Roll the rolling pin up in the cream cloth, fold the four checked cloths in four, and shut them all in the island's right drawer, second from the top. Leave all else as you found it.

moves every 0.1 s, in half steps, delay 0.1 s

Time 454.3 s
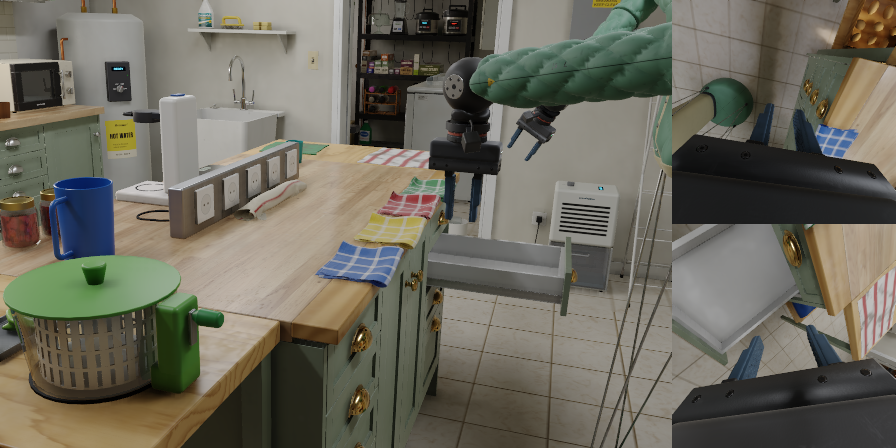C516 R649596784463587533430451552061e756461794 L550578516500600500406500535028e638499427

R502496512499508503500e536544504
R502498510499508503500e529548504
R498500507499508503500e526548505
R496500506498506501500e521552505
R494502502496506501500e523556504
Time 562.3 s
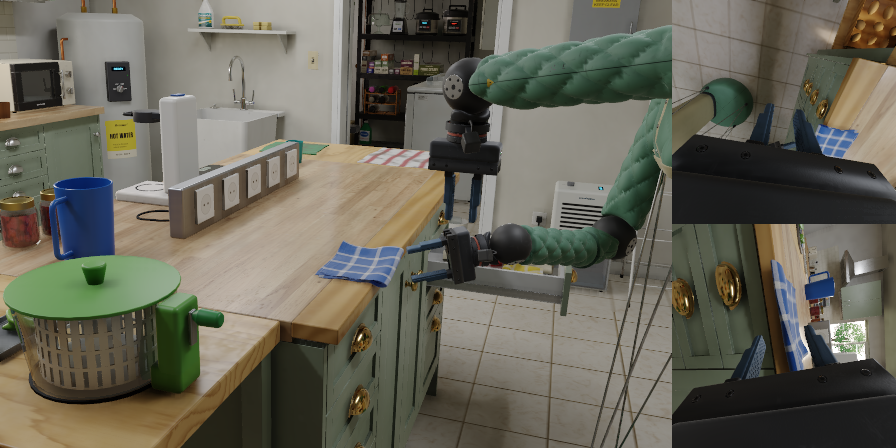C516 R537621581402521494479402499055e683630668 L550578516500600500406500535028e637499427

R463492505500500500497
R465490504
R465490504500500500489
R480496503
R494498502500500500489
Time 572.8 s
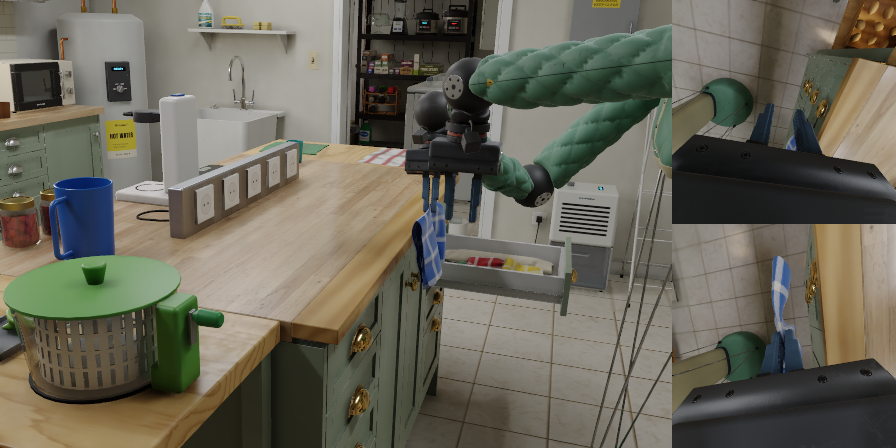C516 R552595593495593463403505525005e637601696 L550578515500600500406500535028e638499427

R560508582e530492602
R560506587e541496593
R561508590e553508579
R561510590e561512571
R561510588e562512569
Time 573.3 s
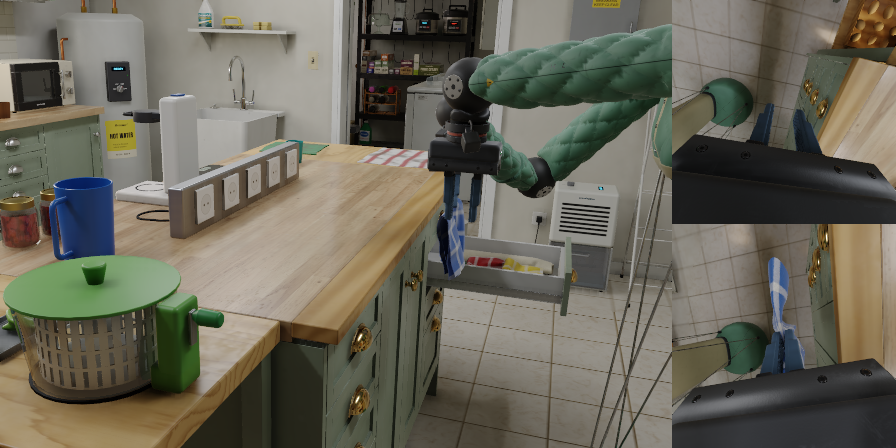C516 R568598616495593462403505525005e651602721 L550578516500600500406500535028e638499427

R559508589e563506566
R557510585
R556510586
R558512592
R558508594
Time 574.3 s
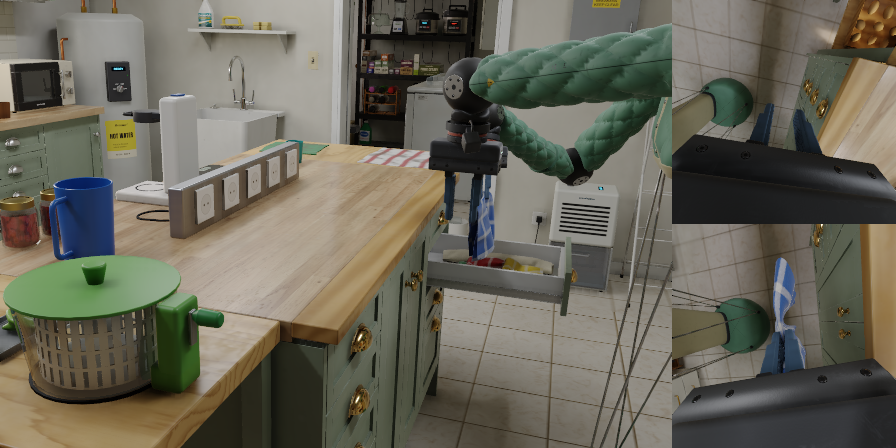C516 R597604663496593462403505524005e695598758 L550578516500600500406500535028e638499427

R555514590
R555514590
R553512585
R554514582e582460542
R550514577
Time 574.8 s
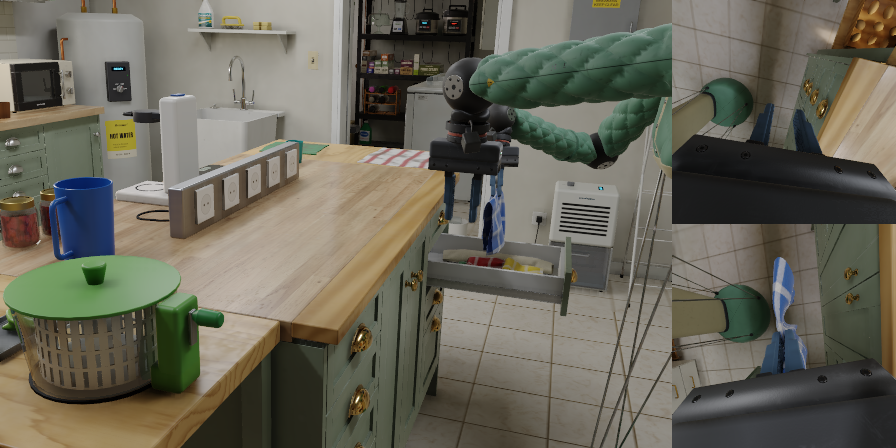C516 R611608686496593462403505524005e719587773 L550577516500600500406500535028e638499427

R550514577
R551514579
R549516575e574460521
R548516572e569464515
R548516572e565454521
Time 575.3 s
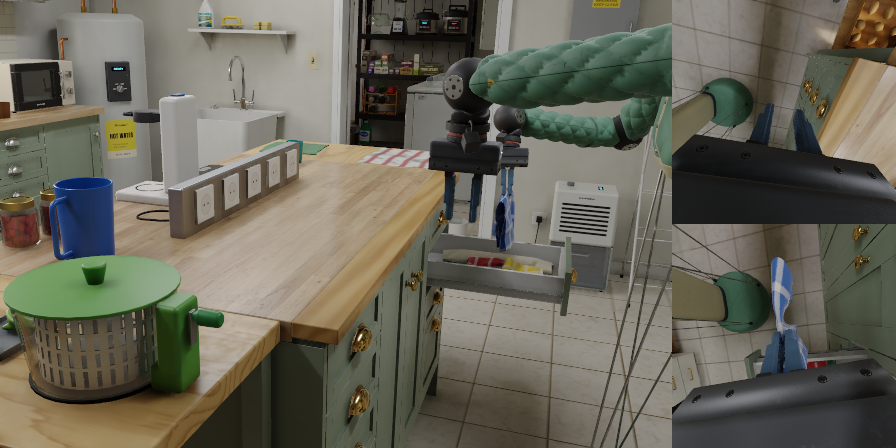C516 R623613706496592462403506524005e741574782 L550578516500600500406500535028e638499427

R546514572e558442525
R547516570
R547518568
R546518566
R545518562
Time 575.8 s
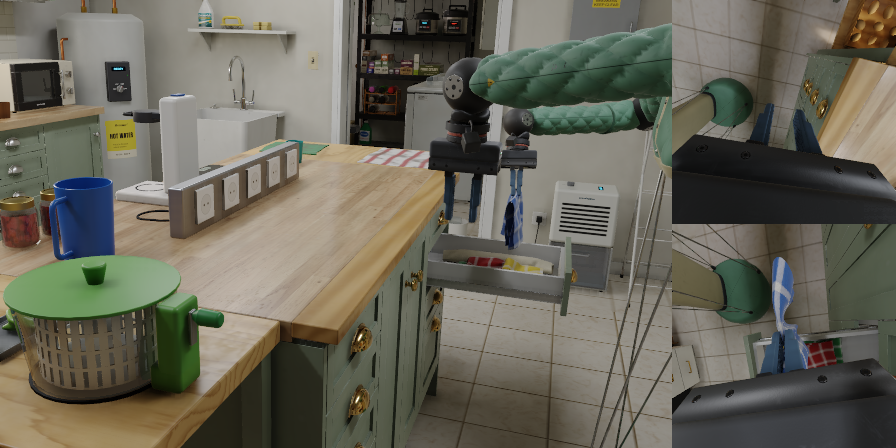C516 R635618724496593462403506524005e757555788 L550578516500600500406500535028e638499427

R545520562
R542520557
R542520555
R540520551
R540520549
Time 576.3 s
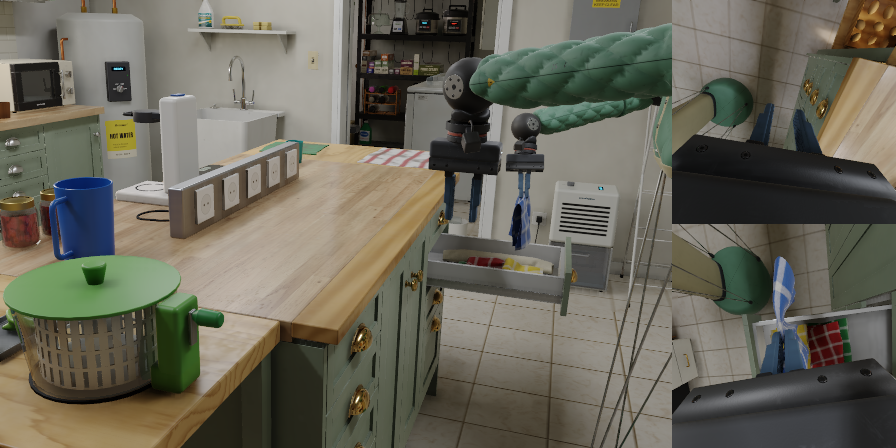C516 R646623740496593462403506524005e766536793 L550578516500600500406500535028e638499427

R538522545
R538524544
R536524540
R536526540
R535526536
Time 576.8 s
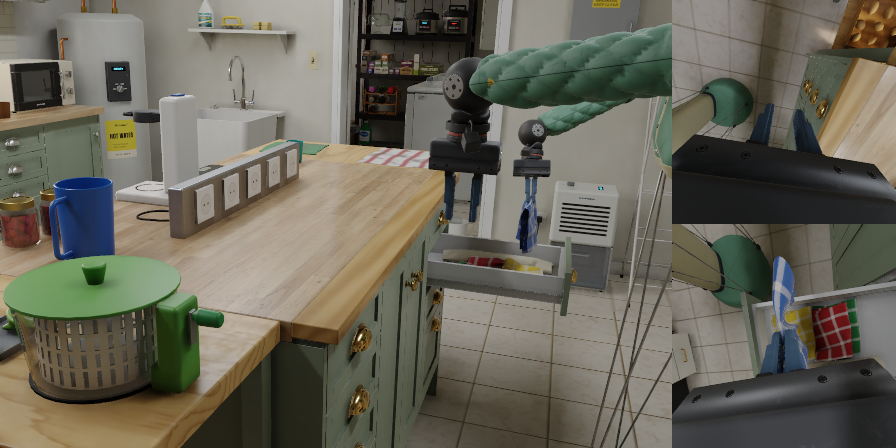C516 R654629750496593462403506524005e767523795 L550577516500600500406500535028e638499427

R531524531
R520514520
R509502507
hold
hold
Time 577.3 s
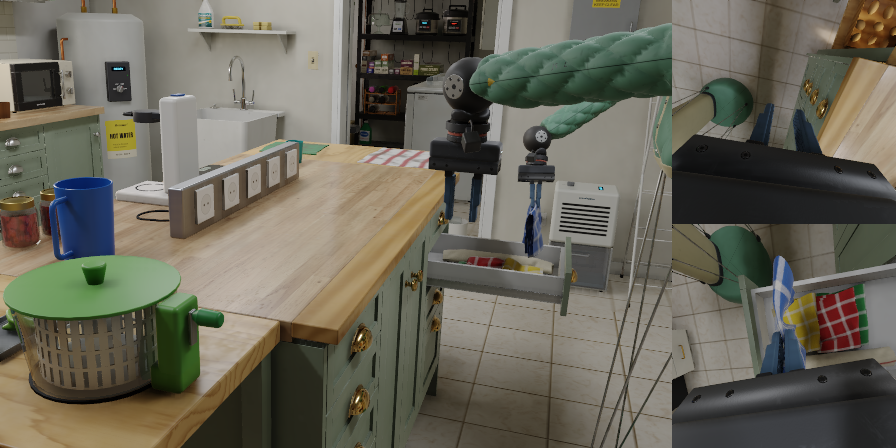C516 R660634757496593462403506524005e767516796 L551577516500600500406500535028e638499427

hold
hold
hold
R503498497
hold
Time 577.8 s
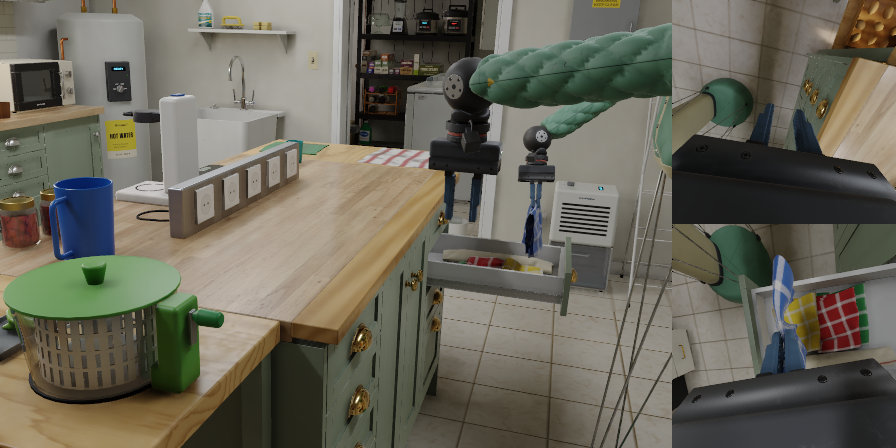C516 R660634757496593462403506524005e767516796 L550577516500600500406500535028e638499427

hold
hold
hold
hold
hold
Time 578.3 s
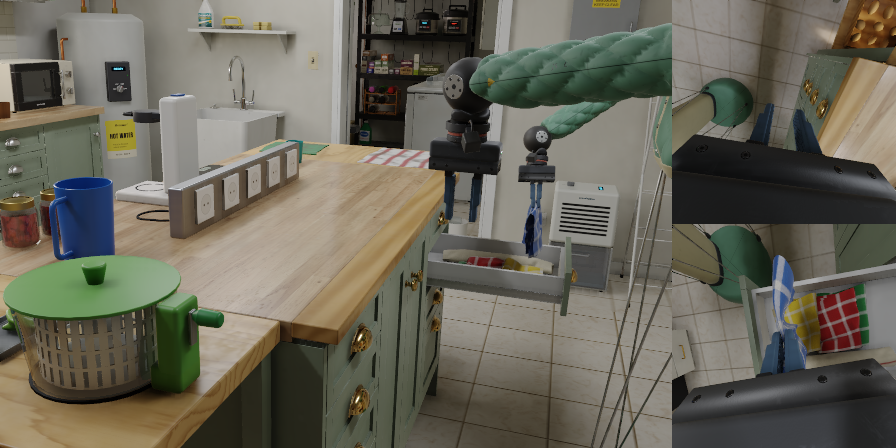C516 R660634756496593462403506524005e767516796 L550577516500600500406500535028e638499427

hold
hold
hold
hold
hold
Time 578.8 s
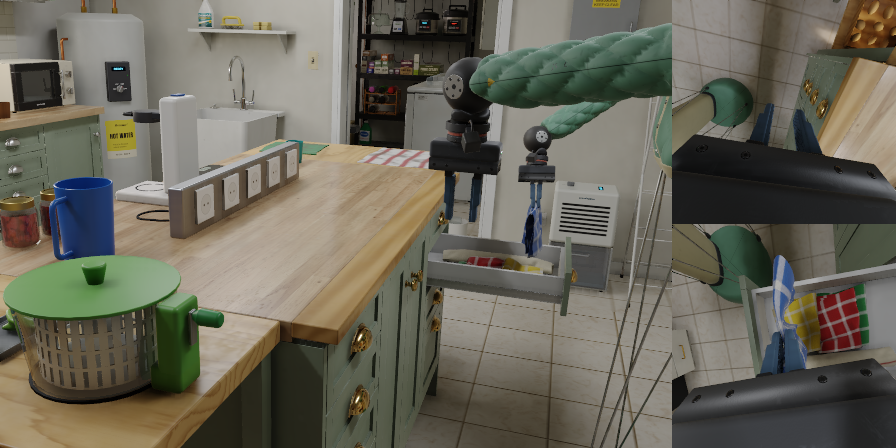C516 R660634756496593462403506524005e767516796 L550577516500600500406500535028e638499427

hold
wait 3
R509516497501500504500
R515536494503500509500
R518544491505500513500
R519542493505500513500
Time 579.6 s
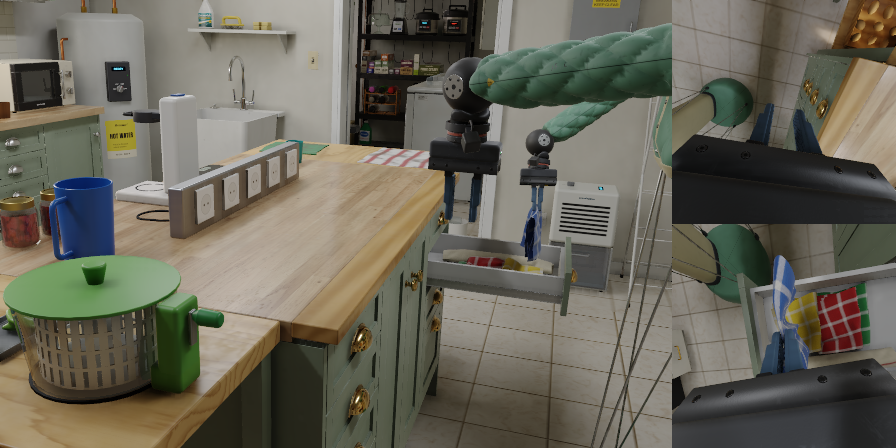C516 R661638756493593463403503524005e768516796 L550578516500600500406500535028e638499427

R521542492503500514500
R518542491503500514500
R518542491504500511500
R517540494504500511500
R511524496503500507500
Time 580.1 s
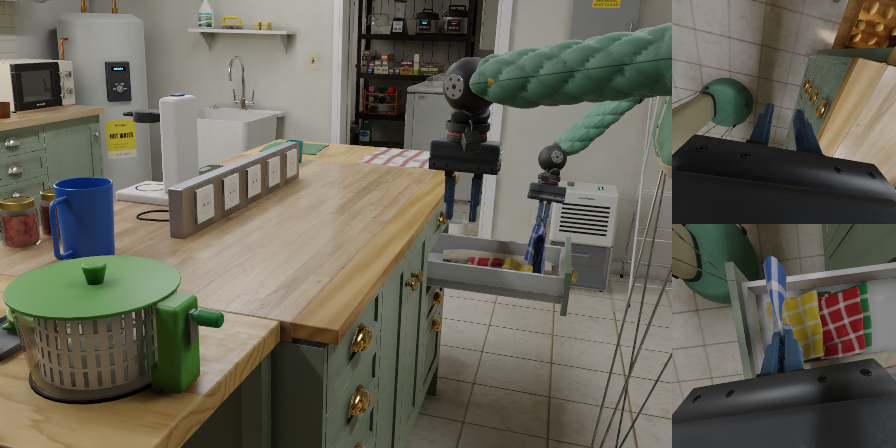C516 R666650754482593467403490524005e770519795 L550577516500600500406500535028e638499427

R506508498
hold
hold
hold
hold
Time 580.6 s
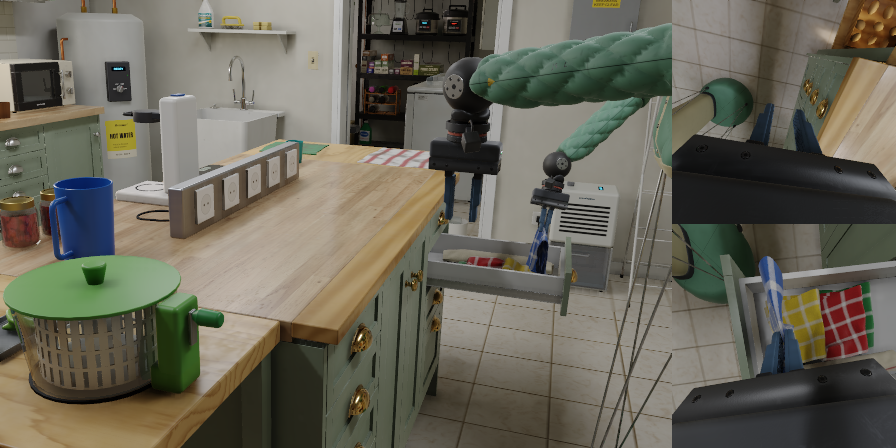C516 R667654753480592468404487524005e771520795 L550577516500600500406500535028e637499427

hold
hold
hold
hold
hold
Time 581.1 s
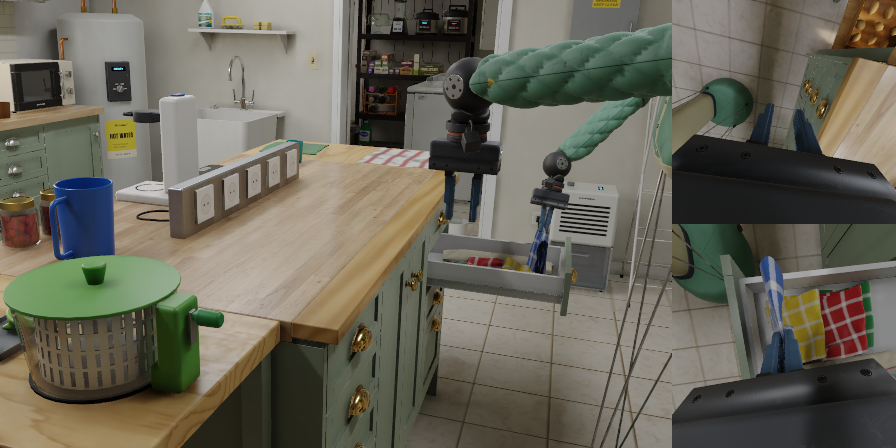C516 R667654753480592468404487524005e771520795 L550577516500600500406500535028e637499427

hold
R502512499499500498500e513536489
R502526499e519556482
R504532499499500496500
R503528501499500496500
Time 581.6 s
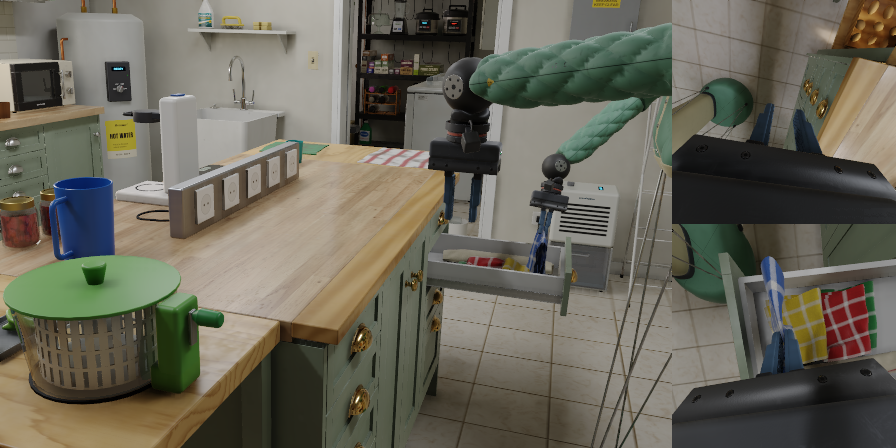C516 R667656753480592467404488524005e772525793 L550578516500600500406500535028e637499427

R494524502498500494500
R489520504
R481518507500500496500
R474516510500500496500
R470516511498500494500
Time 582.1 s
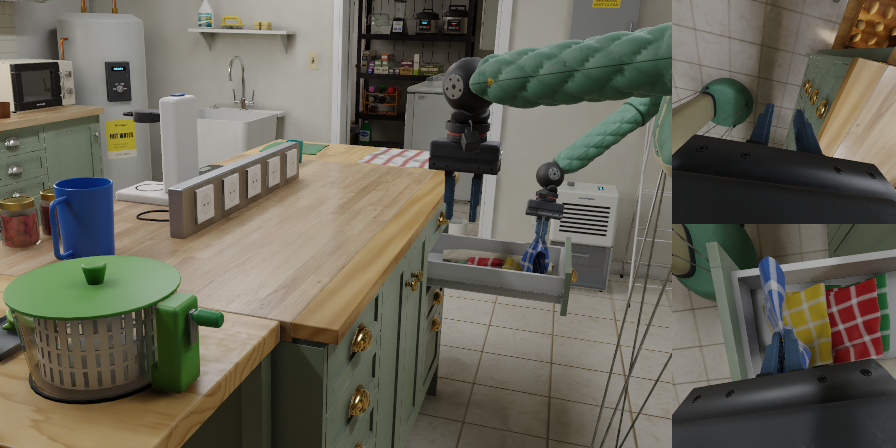C516 R665663754484593466403492524005e774538789 L550577516500600500406500535028e637499427

R470514511498500494500
R472514510498500494500
R472514510498500494500
R474514510498500494500
R472512510499500492500
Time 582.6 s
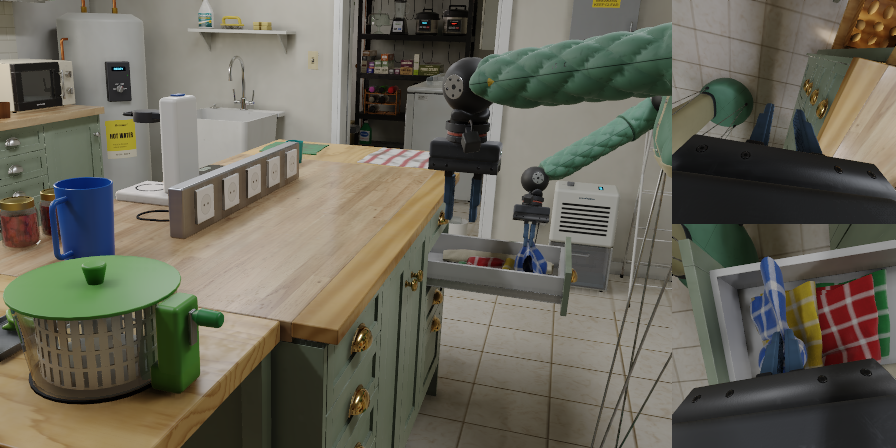C516 R656668757490593464403499524005e769554785 L550577516500600500406500535028e637499427

R472510510499500492500
R472510510497500493500
R485506506
R494500502
hold
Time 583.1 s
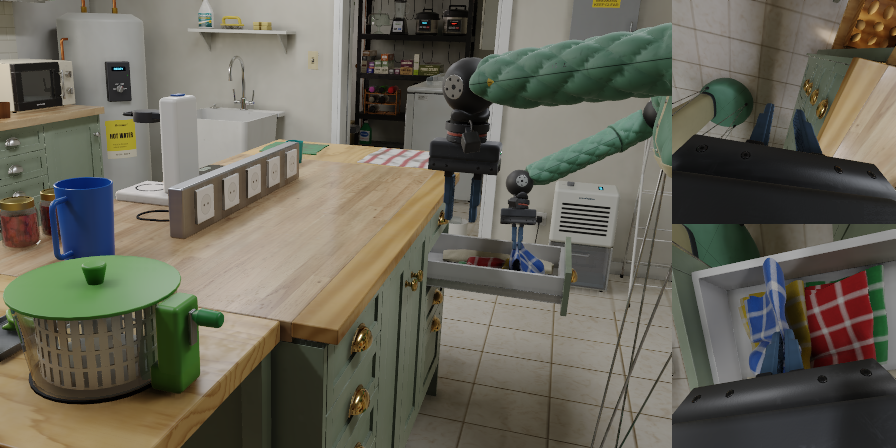C516 R649671759495593462403504524005e764562783 L550578516500600500406500535028e637499427

hold
hold
hold
R502498499
hold
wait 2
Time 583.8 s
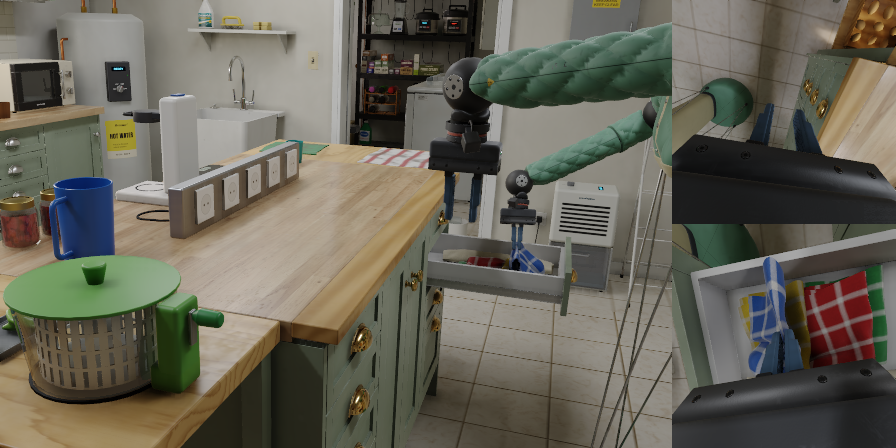C516 R649671759495593463403504524005e764562783 L550578516500600500406500535028e638499427

hold
R497504503499500498500
R491510503499500496500
R487514505499500496500
R487516505499500496500
R487518505498500494500
R487520505
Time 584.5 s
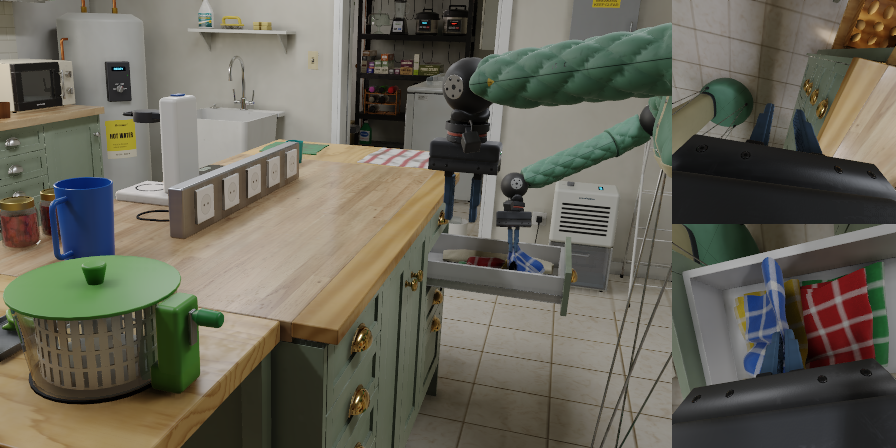C516 R647674760497592462403507524005e761566782 L550578516500600500406500535028e637499427

R489522504499500496500
R489524504500500496500
R487524505500500496500
R489524504499500496500
R493522503499500496500
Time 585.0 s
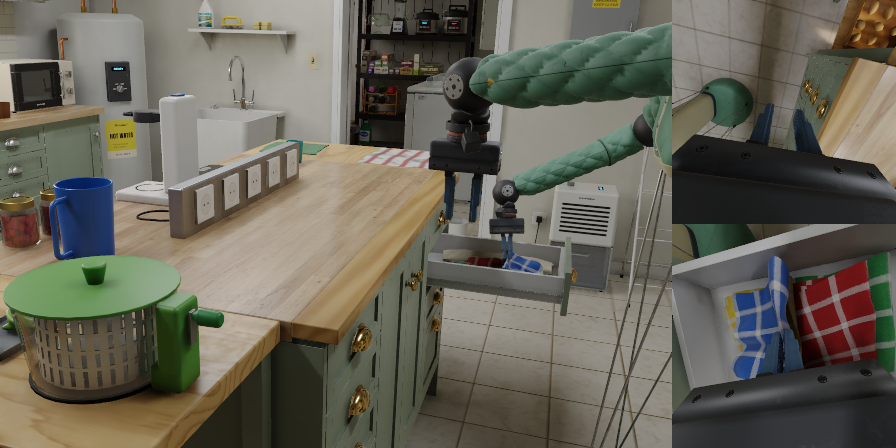C516 R643681762501592461404512524005e755574779 L550577516500600500406500535028e638499427

R494520502
R495518504499500498500
R496514501499500498500
R500508500
hold
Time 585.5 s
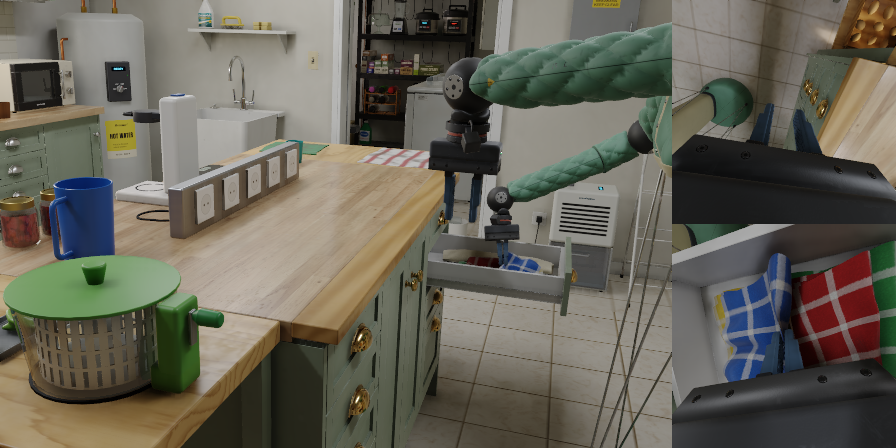C516 R641686762504591460404514524005e751578776 L550578516500600500406500535028e638499427

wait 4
R503500501
hold
hold
R503498501
hold
R501496502
R499488503
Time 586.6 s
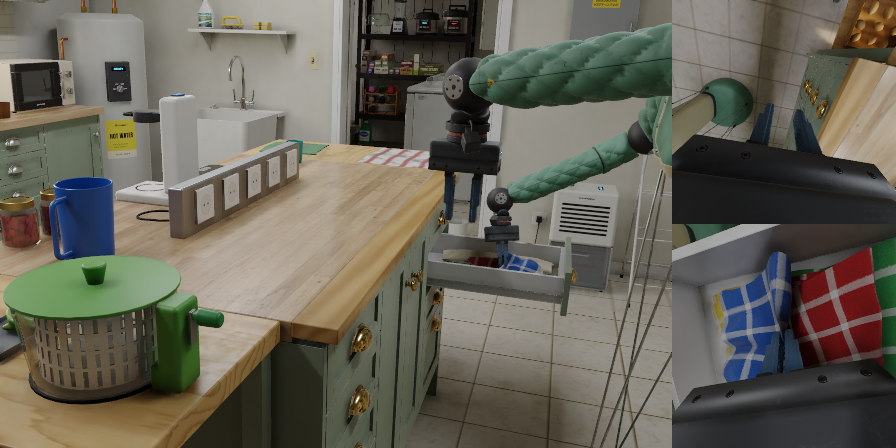C516 R641687762504591460404515524005e751579776 L550578516500600500406500535028e638499427

R497478503
R495472504501500502500
R493472505
R493474505
R491476505501500502500
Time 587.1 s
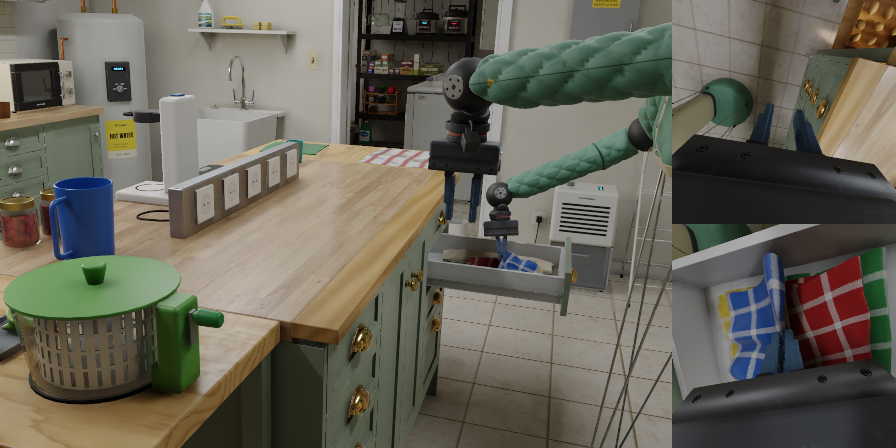C516 R640682763503592460404514524005e752576778 L550578516500600500406500535028e638499427

R489478506
R489478506
R489480506501502502500
R488480507
R486482507499500503500
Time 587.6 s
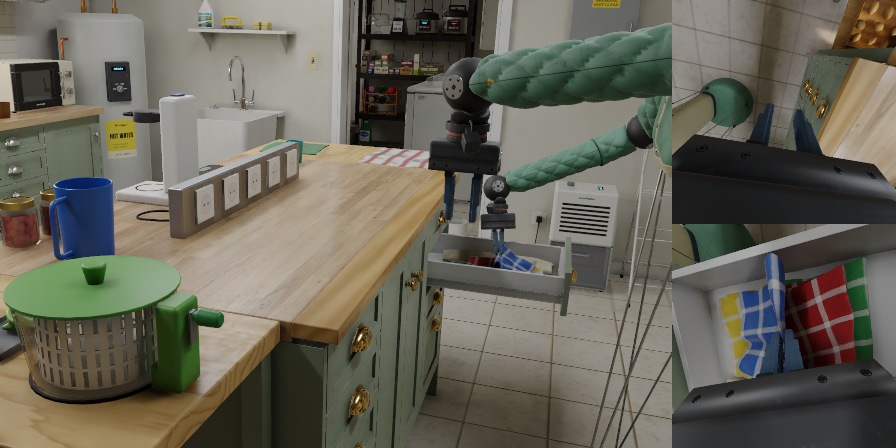C516 R636676765502592461404512525005e751574779 L550578516500600500406500535028e638499427

R484482508
hold
R499496503
hold
hold
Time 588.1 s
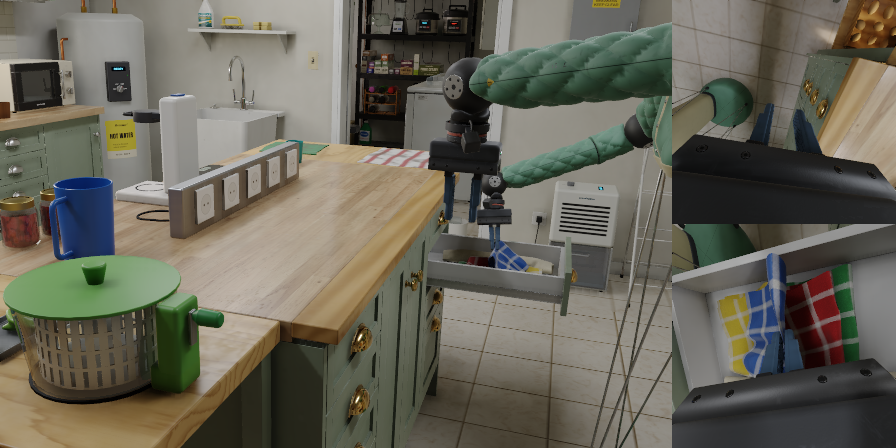C516 R634673766501592460404512524005e750574780 L550578516500600500406500535028e638499427

hold
hold
R493504503
R483510506
R479516506499500498500
R481516505
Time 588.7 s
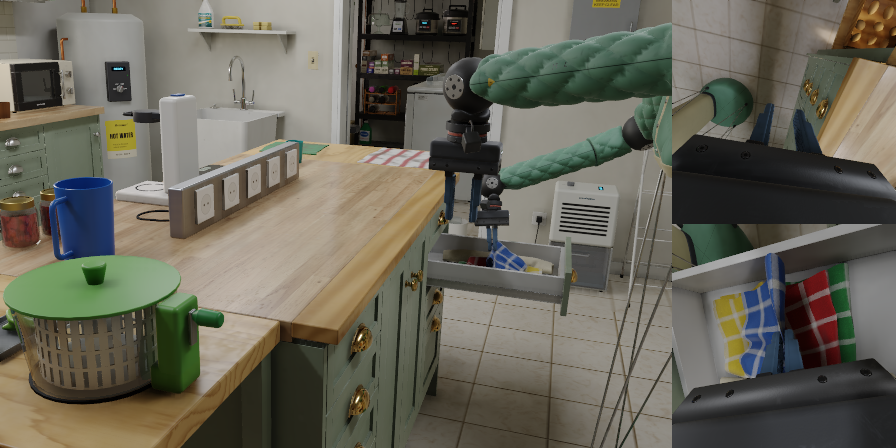C516 R631675767501592460404512524005e748576779 L550578516500600500406500535028e638499427

R483520506501500497500
R484520508501500497500
R485524506499500498500
R489526504499500498500
R491524503
